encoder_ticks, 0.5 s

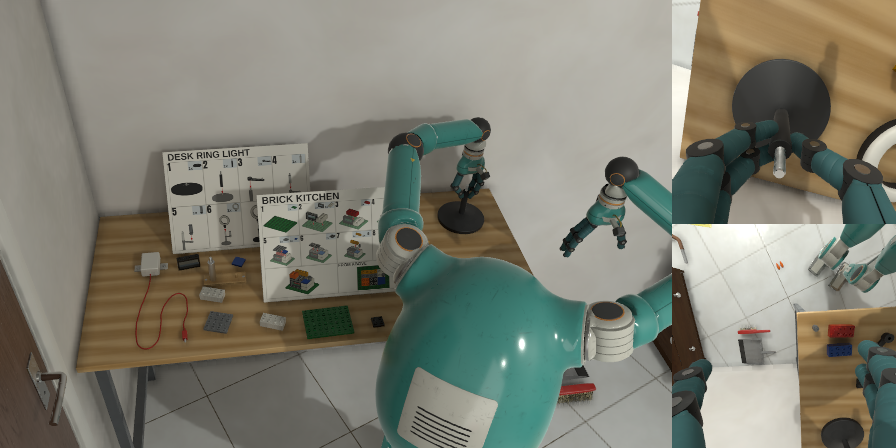R joints 103 62 -42 117 109 -115 -43, 396 -156 267, 1 -1 -100, -59 81 -1, 126, tips 0 -75 146, 12 74 147, -12 74 147. L joints 116 54 -101 61 112 -78 -9, 634 247 106, -1 0 -100, -79 61 1, 6, tips 0 12 145, 12 -13 146, -12 -10 146. Torso joints 422. Base. Camera -1008 -128 1416, 67 33 -67, 47 -88 3
3220,2752,1571,3379,3287,741,1561,126,0,-75,146,12,74,147,-12,74,147,3373,2659,896,2746,3327,1158,1940,6,0,12,145,12,-13,146,-12,-10,146,422,0,0,2048

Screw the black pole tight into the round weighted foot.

3220,2752,1571,3379,3287,741,1561,126,0,-75,146,12,74,147,-12,74,147,3341,2655,958,2728,3287,1130,1183,0,0,-12,132,12,7,137,-12,8,137,422,0,0,2048
